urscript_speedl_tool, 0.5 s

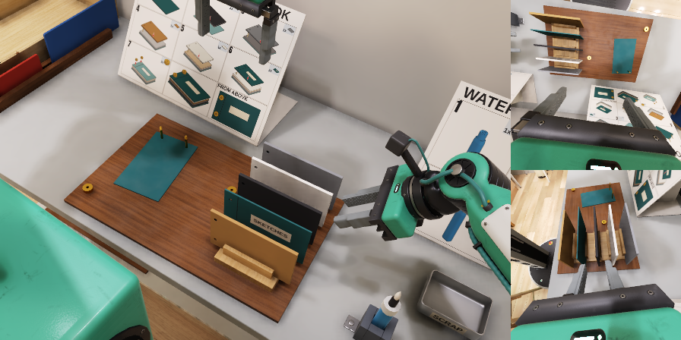R 193 608 440, -61 74 30, 42 -3 91, 36. L -4 437 644, 0 100 0, -83 0 56, 110. Base. Camera 771, 5 76 65, 100 -7 0

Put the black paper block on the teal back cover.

speedl(in_tool([-0.002, 0.006, 0.015, -0.06, 0.07, 0.14]), a=5) # right
rq_move(172) # right
speedl(in_tool([0.000, 0.000, 0.000, 0.00, 0.00, 0.00]), a=5) # left
rq_move(0) # left
set_base([0.000, 0.000, 0.000])
